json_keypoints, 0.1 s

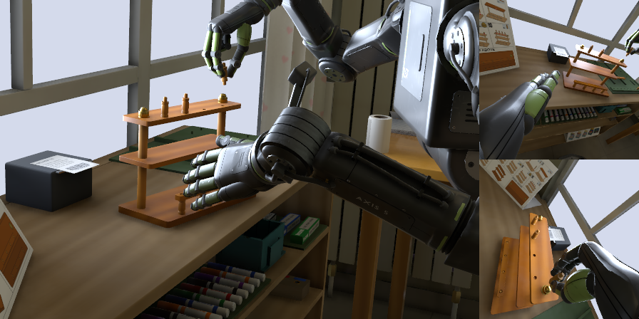R 405 -255 247, 5 5 -100, 91 40 7, 4, tips 15 39 124, 24 58 125, 6 57 125, -10 42 56, -22 42 51. L 335 202 158, -34 -74 -58, -93 37 7, 30, tips 56 -104 74, 27 -144 96, 4 -153 102, -18 -145 97, -40 -123 85. Base. Camera 372 1247 469, 0 -97 -26, -100 -1 6
{"right": {"points": [399.5, -260.9, 366.6, 394.5, -259.3, 246.1, 416.4, -249.7, 247.7], "thumb": [14.8, 38.8, 123.9], "index": [23.5, 58.4, 125.2], "middle": [5.9, 57.1, 124.8], "ring": [-9.9, 42.3, 56.0], "little": [-22.0, 42.1, 50.9]}, "left": {"points": [376.1, 291.4, 227.5, 312.4, 211.2, 160.1, 358.5, 193.0, 156.6], "thumb": [55.5, -103.9, 74.4], "index": [27.2, -143.8, 96.4], "middle": [4.1, -153.4, 102.1], "ring": [-17.6, -144.9, 97.1], "little": [-40.0, -123.2, 84.8]}, "base": [0.0, 0.0, 0.000]}

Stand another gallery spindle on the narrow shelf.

{"right": {"points": [421.3, -219.1, 358.6, 418.0, -215.2, 238.3, 436.3, -207.2, 239.7], "thumb": [15.3, 47.8, 120.9], "index": [22.3, 52.6, 123.2], "middle": [5.8, 53.3, 123.2], "ring": [-10.0, 42.5, 55.7], "little": [-21.6, 42.2, 51.1]}, "left": {"points": [376.7, 291.8, 227.1, 313.1, 211.6, 159.7, 359.2, 193.4, 156.3], "thumb": [55.7, -103.8, 75.0], "index": [26.7, -144.4, 95.8], "middle": [4.0, -153.1, 102.4], "ring": [-17.7, -145.4, 96.8], "little": [-40.0, -123.6, 84.0]}}
